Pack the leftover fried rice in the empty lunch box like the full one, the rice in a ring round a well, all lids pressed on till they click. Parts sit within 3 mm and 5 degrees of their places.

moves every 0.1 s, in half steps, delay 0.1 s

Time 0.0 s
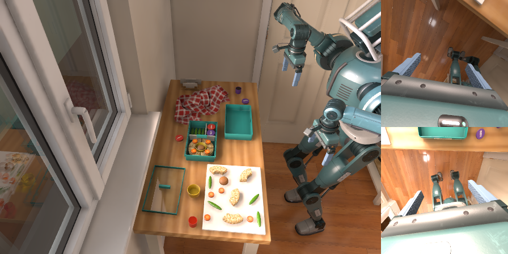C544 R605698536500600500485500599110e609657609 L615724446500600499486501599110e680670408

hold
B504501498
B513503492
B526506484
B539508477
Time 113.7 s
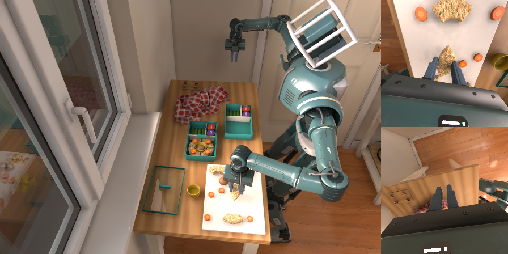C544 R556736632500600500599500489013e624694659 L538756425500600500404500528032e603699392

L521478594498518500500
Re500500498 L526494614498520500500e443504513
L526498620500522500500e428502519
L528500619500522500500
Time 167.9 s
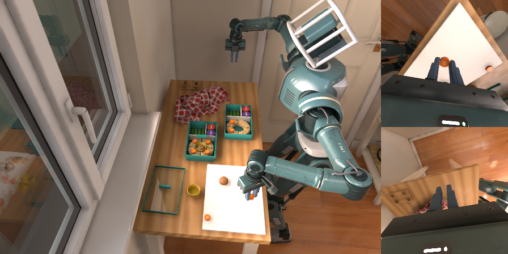C544 R556736632500600500599500489013e624694659 L550753418500600500409500458023e620697391

L514502631
L512500632
L511500628
L511500628500500502500
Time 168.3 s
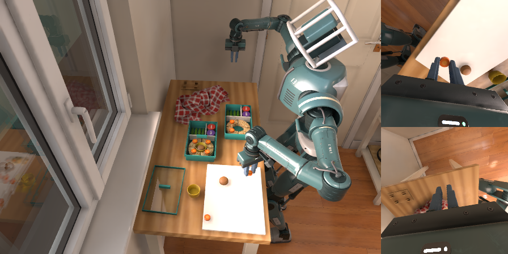C544 R556736632500600500599500489013e624694659 L553753451500600500409500458023e599700393

L510500630e367512548
L510500630e363508565
L509500628e365510585
L512500630e371512602
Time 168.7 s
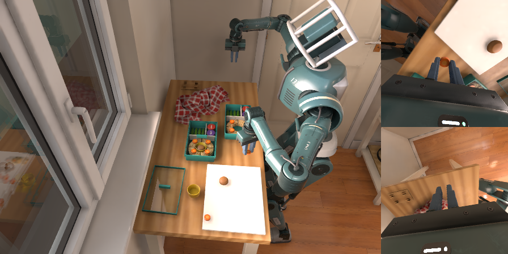C544 R556736632500600500599500489013e624694659 L555753479500600500409500458023e568702407

L512500630e384506621
L512500630
L511504622
L509510608
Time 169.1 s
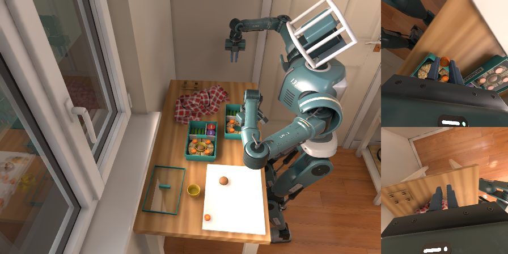C544 R556736632500600500599500489013e624695659 L557753504500600500409500458023e550703428

L506522568
L501530528
L499520508502500502500
L500506502
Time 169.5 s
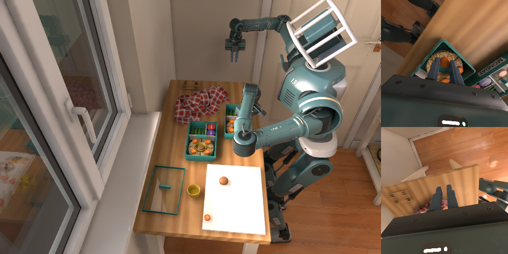C544 R556736632500600500599500489013e624695659 L558758517500600500409500458023e543707445

hold
hold
hold
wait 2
L500518500500500498500
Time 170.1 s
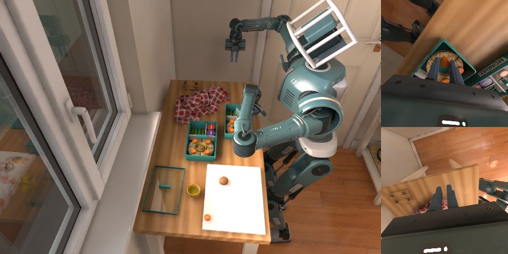C544 R556736632500600500599500489013e624695659 L558758517500600500409500458023e543707445

L498536500502500496500
L498534500
L500524500
L500512502
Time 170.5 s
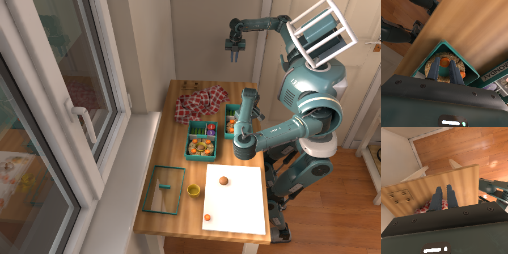C544 R556736632500600500599500489013e624695659 L558764517502600501409502458023e543711444

L500504500
hold
hold
L500502500500500500506
hold
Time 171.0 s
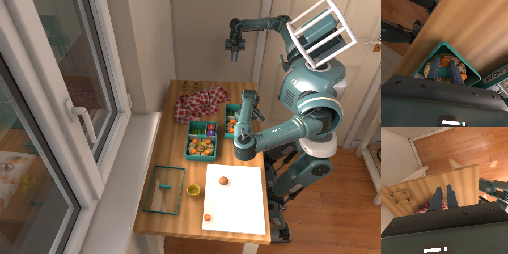C544 R556736632500600500599500489013e624695659 L558765517501600501409502458025e543711444

hold
hold
L500488500
L500466500
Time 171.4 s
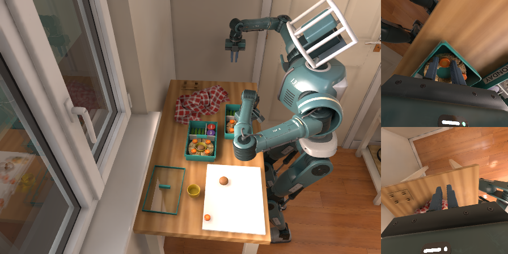C544 R556736632500600500599500489013e624695659 L558765517502600501409502458029e543711444

L495452489
L486450469
L475464439498500500509
L461484410
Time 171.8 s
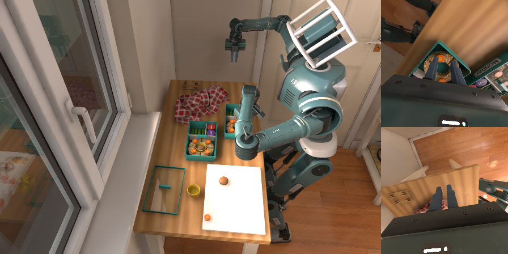C544 R556736632500600500599500489013e624695659 L555755510501600501409501458030e546705436

L453496393
L450500387
L450500389e579490404
L450502389500500498500e579486420
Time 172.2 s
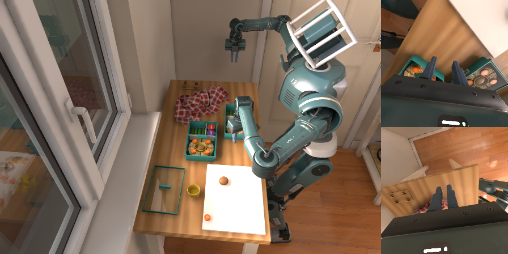C544 R556736632500600500599500489013e624694659 L544754486501600501409501458038e561704414

L450502389
L450500389
L450498389
L451500391
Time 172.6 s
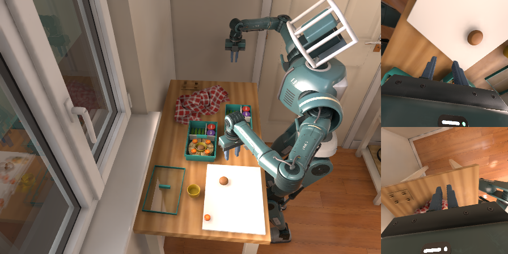C544 R556736632500600500599500489013e624694659 L533754461502600501409502458038e577702401

L450500389500500500500
L448500389
L448500389
L451500391
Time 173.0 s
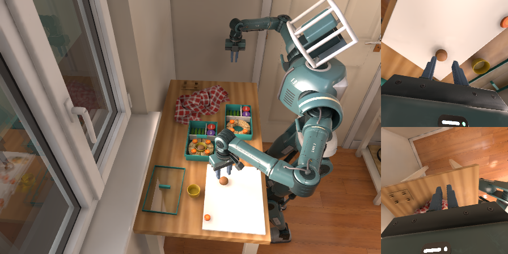C544 R556736632500600500599500489013e624694659 L524754439502600501409502458038e584702398

L451500391
L449500391
L451504397e481494506
L455510407
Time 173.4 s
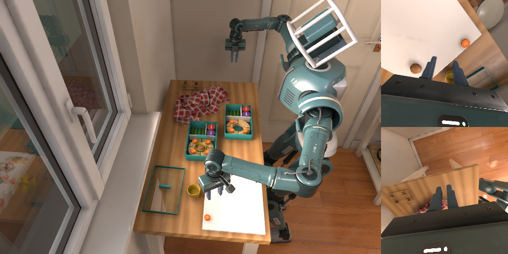C544 R556736632500600500599500489013e624694659 L512755411502600501409502458038e584701398

L466518432
L482530466500500500500
L493526491
L496514500
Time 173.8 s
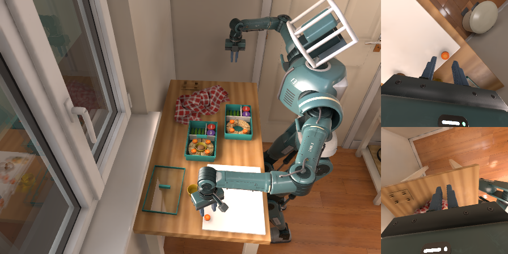C544 R556736632500600500599500489013e624694659 L508760401502600501409502458038e581702399

hold
L500500502
hold
hold
hold
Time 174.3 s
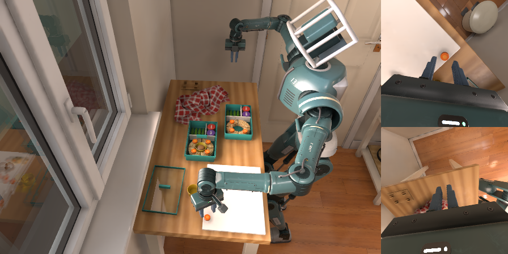C544 R556736632500600500599500489013e624694659 L508760401501600501409502458038e581702399

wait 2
L500522500498502502497
L498544502498502504500
L500546502
L500534500500500502497
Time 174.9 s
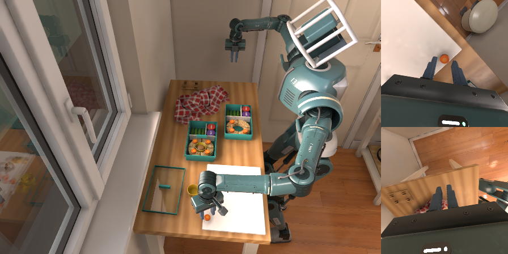C544 R556736632500600500599500489013e624694659 L508767401500600500409500459035e581704399

L500518500
L500506500500500500497
hold
L500500500500500500497
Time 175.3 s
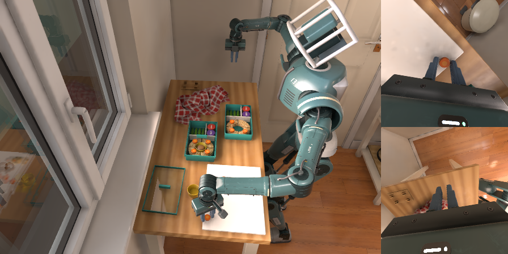C544 R556736632500600500599500489013e624694659 L508769401499600500409499459029e581705399

hold
L500498500500500500497
hold
L500500500500500500497
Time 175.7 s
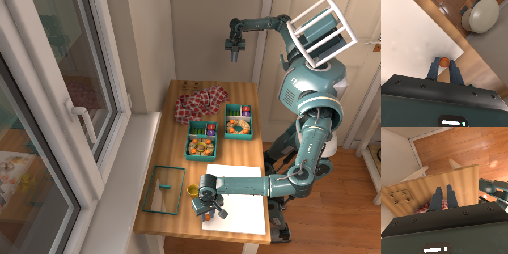C544 R556736632500600500599500489013e624694659 L508769401499600500409499459024e581705399

hold
L500496500
L500476500
L500452502
L503434510
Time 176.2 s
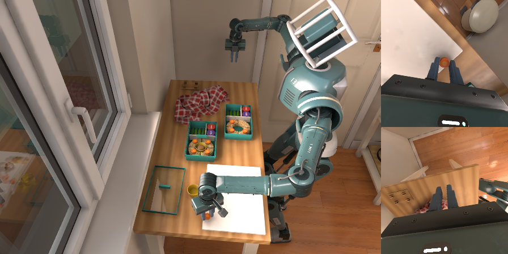C544 R556736632500600500599500489013e624694659 L508766401499600500409499459024e581704399

L511432523
L525454557
L539478592
L545494609
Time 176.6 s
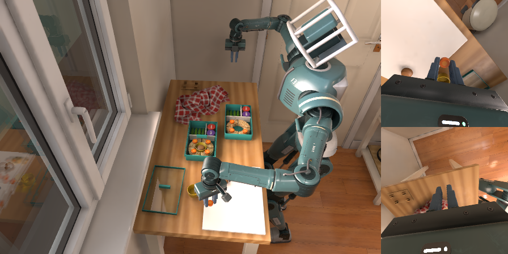C544 R556736632500600500599500489013e624694659 L513754414499600500409499459024e585701397

L548500613
L548502617500500500500
L549502619e479496509
L549502619
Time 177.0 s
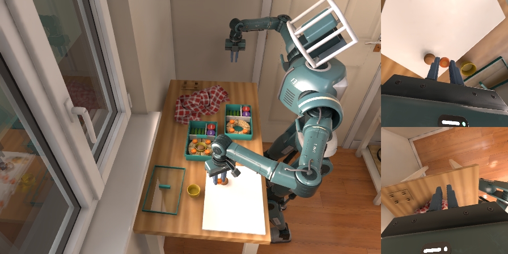C544 R556736632500600500599500489013e624694659 L523754440499600499409499459024e584701398

L549500619
L549502619
L546502617500500500500
L546500617
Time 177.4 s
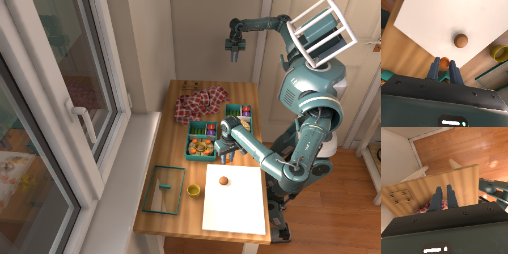C544 R556736632500600500599500489013e624694659 L533754466499600500409499459024e573703404

L546500615e425502561
L548500617
L546500617
L546502615
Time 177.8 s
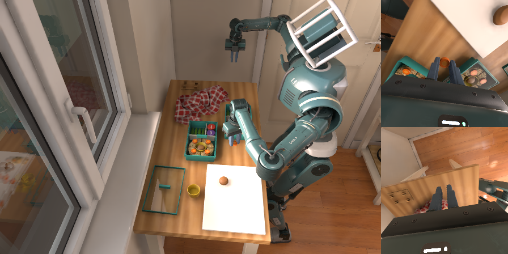C544 R556736632500600500599500489013e624694659 L543754493499600499409499459024e555704420

L546500613
L546500615
L546500615
L543502610500500502500e464498623
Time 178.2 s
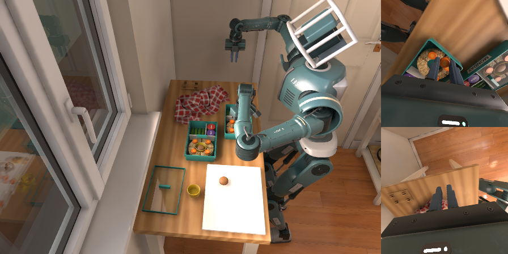C544 R556736632500600500599500489013e624694659 L553754518500600499409500459024e542705446

L540508598e477500612
L526520563502500500500e490508568
L509526527
L501518506
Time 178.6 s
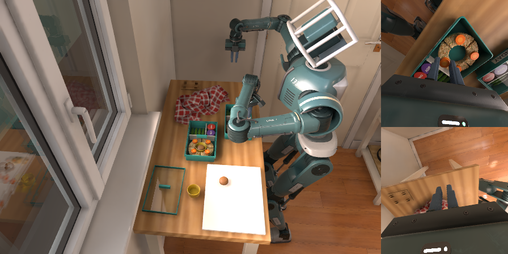C544 R556736632500600500599500489013e624694659 L559758533499600499409499458024e539706463

hold
hold
hold
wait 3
L502518502502500500500
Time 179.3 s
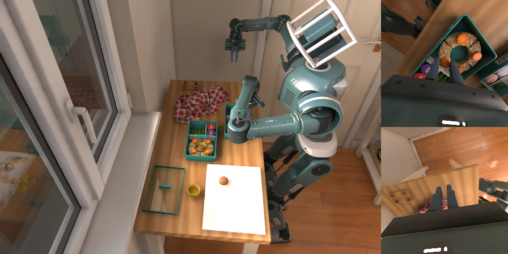C544 R556736632500600500599500489013e624694659 L559758533500600500409499459024e539707462

L502534502502500498500
L500534500502500498500
L500524500
L500514500
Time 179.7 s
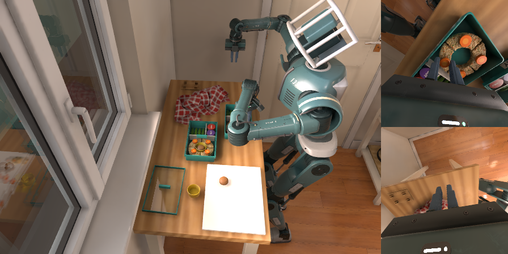C544 R556736632500600500599500489013e624694659 L559764533501600501409501459024e540711461

hold
hold
hold
L500498500500500500506
hold
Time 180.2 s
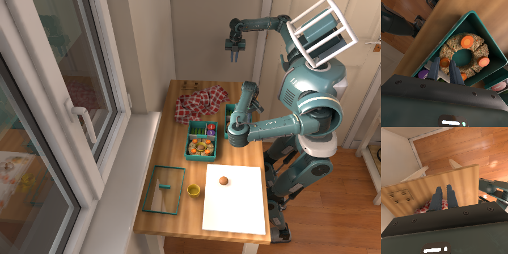C544 R556736632500600500599500489013e624694659 L559766533501600501409501459024e540711461

hold
hold
L500488500
L500464500
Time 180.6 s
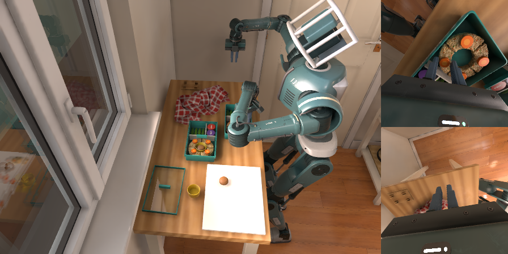C544 R556736632500600500599500489013e624694659 L559765533501600501409501459030e540711461

L492452487500502500538
L478452464500506500500
L458466437498508500500
L441484412500512500500
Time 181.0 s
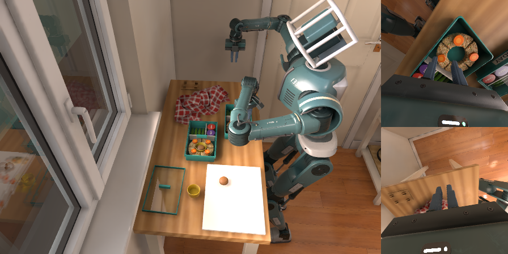C544 R556736632500600500599500489013e624694659 L557756530501600501408501460038e540706457

L433498397500516498500
L431502393500516498500
L429500392498516500500
L431500393498516500500
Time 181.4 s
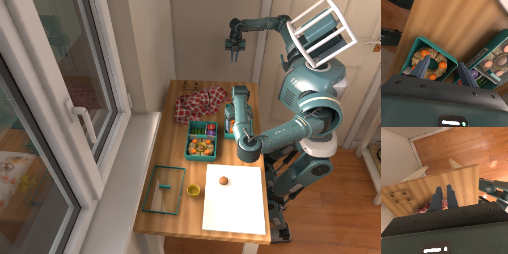C544 R556736632500600500599500489013e624694659 L541754505501600501404501472068e550704428

L431500393500516500500
L429500394500516500500
L429500394498516500500
L429500394498516498500
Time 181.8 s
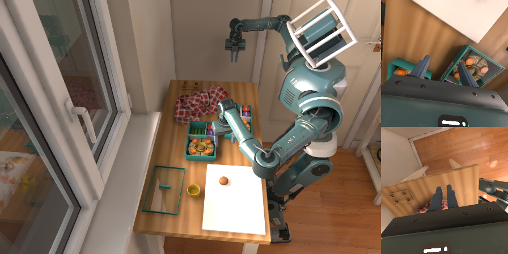C544 R556736632500600500599500489013e624694659 L526754481501600501401501483068e561704414

L429500394500516498500
L429500394500516500500e525492477
L429500396500516502500e518490484
L429498394500518502500e507492493
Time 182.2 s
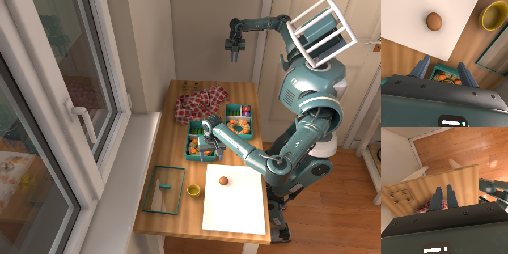C544 R556736632500600500599500489013e624694659 L512755459502600501400502494068e566703409

L431502397498516500500
L437508409498514500500
L452518433500512500500
L474530467
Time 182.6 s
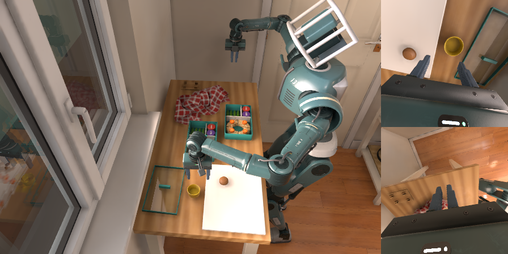C544 R556736632500600500599500489013e624694659 L496756434501600501400501506068e565703410

L491530491
L498514500
hold
hold
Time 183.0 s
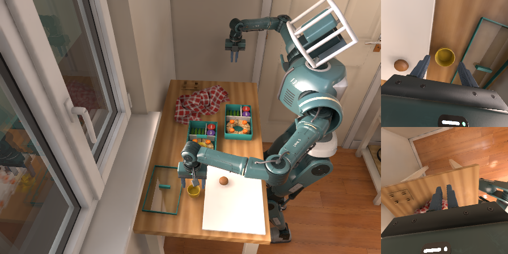C544 R556736632500600500599500489013e624694659 L494760432501600501400501508068e564704411

hold
hold
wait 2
L500516500500502502497
L500532498498502504500
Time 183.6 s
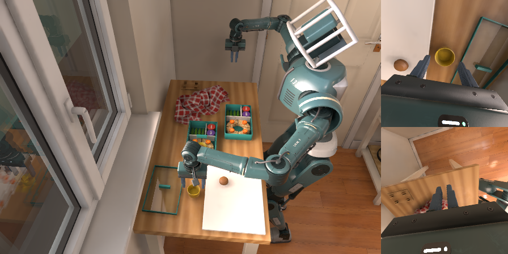C544 R556736632500600500599500489013e624694659 L494760432501600501400501508068e564704411

L500534498498500502497
L500524500
L500514500500500500497
hold
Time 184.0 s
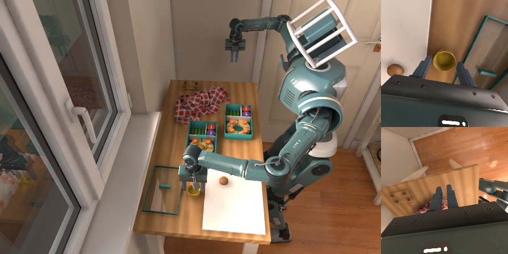C544 R556736632500600500599500489013e624694659 L494767432500600500400500508059e565706410

L500500500500500500497
hold
L500500500500500500497
hold
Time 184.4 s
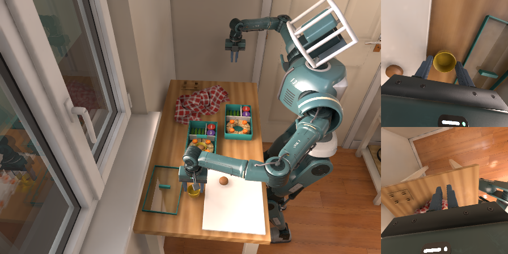C544 R556736632500600500599500489013e624694659 L494767432499600500400500508054e565706410

L500500500500500500497
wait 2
L500496500
L500476500
L500450500
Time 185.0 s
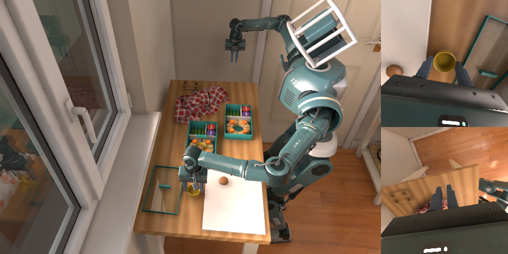C544 R556736632500600500599500489013e624694659 L494765432500600500400500508053e565706410

L502430504
L510422513
L527442543
L547470575
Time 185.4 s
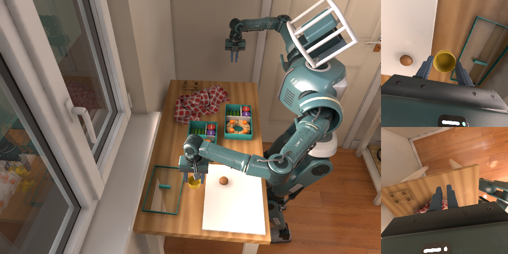C544 R556736632500600500599500489013e624694659 L497750436499600500400499508053e566701409

L560490596
L565498605e496496502
L567502607500500500500e489496509
L567502609e478498519
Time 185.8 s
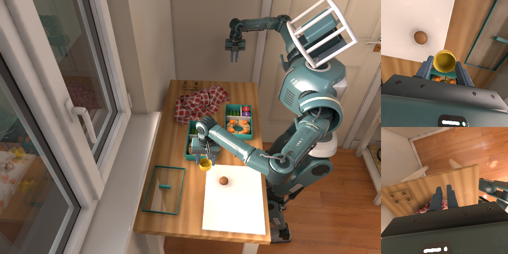C544 R556736632500600500599500489013e624694659 L511749459499600500400499508053e565700410

L565502607500500500500
L567502609
L567500609
L567500609
